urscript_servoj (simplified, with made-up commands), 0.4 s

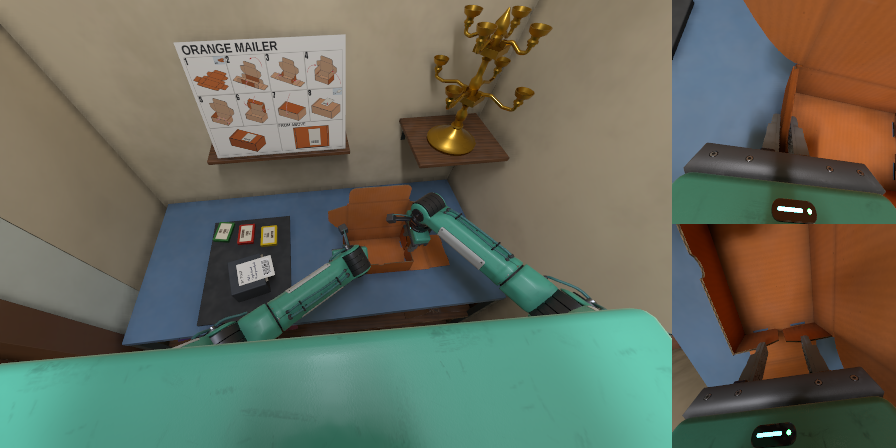R joints 22 36 -39 91 39 -84 -61, 545 -298 943, 8 0 -100, 100 3 8, 50. L joints 20 -1 -59 75 -16 -69 66, 544 -79 904, 58 2 -81, 4 -100 1, 12. Torso joints 924. Base. Head -5 56. Camera 120 -6 1704, 56 -5 -83, -8 -100 0
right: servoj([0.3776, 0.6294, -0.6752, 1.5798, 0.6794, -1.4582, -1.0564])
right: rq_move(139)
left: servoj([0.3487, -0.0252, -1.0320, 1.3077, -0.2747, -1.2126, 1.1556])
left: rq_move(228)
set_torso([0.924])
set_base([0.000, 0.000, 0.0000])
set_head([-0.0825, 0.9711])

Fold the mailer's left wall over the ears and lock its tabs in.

right: servoj([0.3747, 0.6305, -0.6764, 1.5840, 0.6795, -1.4592, -1.0534])
left: servoj([0.3531, -0.0345, -1.0321, 1.2631, -0.2910, -1.1895, 1.1732])
left: rq_move(235)
set_torso([0.923])
set_head([-0.0836, 0.9706])
